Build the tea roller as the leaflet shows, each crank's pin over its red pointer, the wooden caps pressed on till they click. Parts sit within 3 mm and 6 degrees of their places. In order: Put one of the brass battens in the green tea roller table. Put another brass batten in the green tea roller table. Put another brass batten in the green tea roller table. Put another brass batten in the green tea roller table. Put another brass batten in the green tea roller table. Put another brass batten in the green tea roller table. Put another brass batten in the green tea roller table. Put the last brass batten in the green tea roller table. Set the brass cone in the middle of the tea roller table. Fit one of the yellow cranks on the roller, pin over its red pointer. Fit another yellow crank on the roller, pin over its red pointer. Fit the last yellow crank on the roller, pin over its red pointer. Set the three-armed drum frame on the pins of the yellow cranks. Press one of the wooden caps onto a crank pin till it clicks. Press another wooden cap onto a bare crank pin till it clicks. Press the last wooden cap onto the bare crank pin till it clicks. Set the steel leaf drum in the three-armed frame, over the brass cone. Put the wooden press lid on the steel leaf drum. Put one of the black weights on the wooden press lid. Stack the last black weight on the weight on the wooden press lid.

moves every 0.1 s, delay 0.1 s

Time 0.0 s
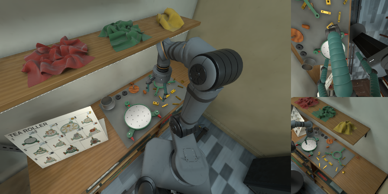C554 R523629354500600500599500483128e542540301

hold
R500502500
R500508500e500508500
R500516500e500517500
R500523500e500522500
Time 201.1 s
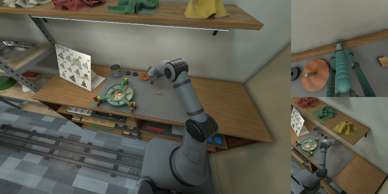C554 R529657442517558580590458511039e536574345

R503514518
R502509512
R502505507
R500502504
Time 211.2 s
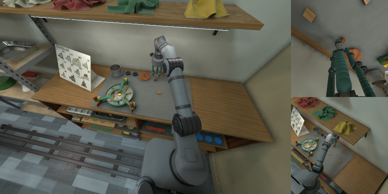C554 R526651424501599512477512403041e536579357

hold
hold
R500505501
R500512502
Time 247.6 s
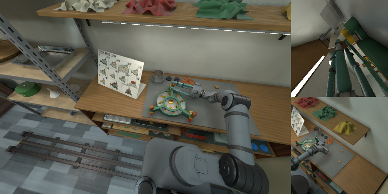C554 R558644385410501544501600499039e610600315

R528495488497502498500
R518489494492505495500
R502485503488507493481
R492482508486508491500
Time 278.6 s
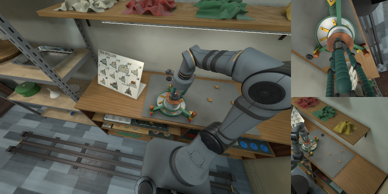C554 R549629347502599512499512401048e574540288

R500500500
hold
hold
R500501500500500500510
R500501500500500500508
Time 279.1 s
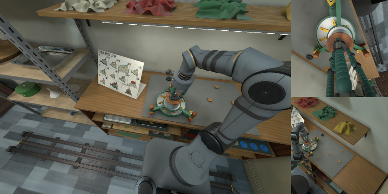C554 R549629347502599511499511401048e574540288

hold
hold
hold
hold
R500492499
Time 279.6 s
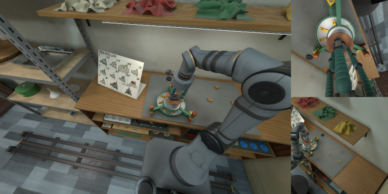C554 R549629347502599511499511401056e574540288

R500484500
R501481508
R503485520500501500503
R506498535500503500500
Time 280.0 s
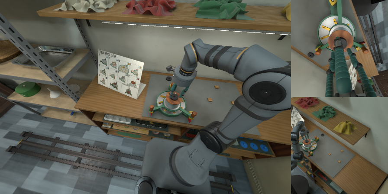C554 R549623350502599512499512401056e574540288

R508512546500503500500
R509518551500503500500
R510519551501503501500
R510519552502503501500
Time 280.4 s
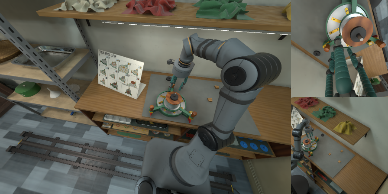C554 R553627369502599510494510401060e569543303

R510519552502503500500
R509519552501503500500
R509519552501504500500
R508519552502504501500
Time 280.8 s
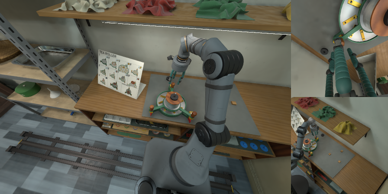C554 R557635391502599510489510401060e566552323

R506520552502503501500
R503521551502503500500
R500522550502503500500
R498521542502503500500
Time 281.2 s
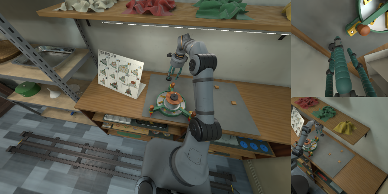C554 R559644413501599511484511402059e563566344

R497519532
R498516520
R499514511
R500510505501501500500
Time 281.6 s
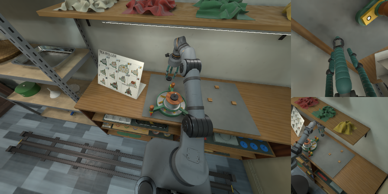C554 R558652424501599511482511402060e558580356

R501505502
R500502501
hold
R500500500
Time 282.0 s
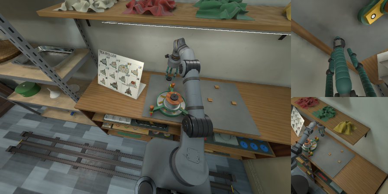C554 R558654425501599512481512402059e558582357

hold
R500501500
R500507501
R501513502500499500500e503508501
R501516502e504509501
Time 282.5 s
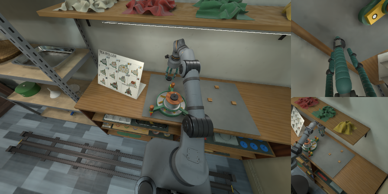C554 R559656425501599512482512402060e558582358

R500515502e502508501
R499510502
R500505501
hold
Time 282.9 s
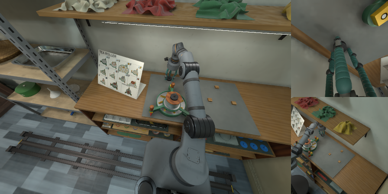C554 R558662426501599512482512402060e559586358

hold
hold
R500500500500500500479
hold
R500500500
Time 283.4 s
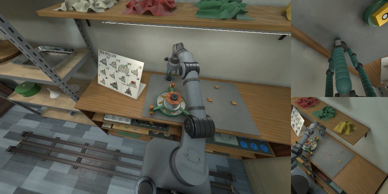C554 R559662426501599512482512402059e559586358

hold
hold
hold
hold
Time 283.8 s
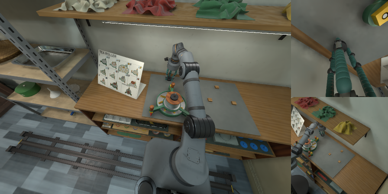C554 R559662426501599512482512402049e559586358

hold
hold
hold
R500493498
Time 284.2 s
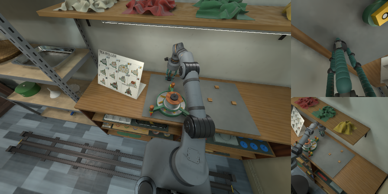C554 R559662426501599512482512402048e559586358

R499484495
R493477486
R486474476
R480474466
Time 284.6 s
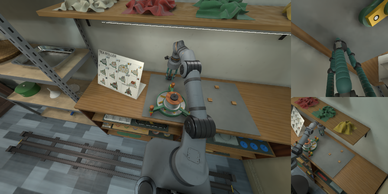C554 R558656423501599512482512402048e559581355

R477476459499500500500
R476477456
R475477456498500500500
R475477456
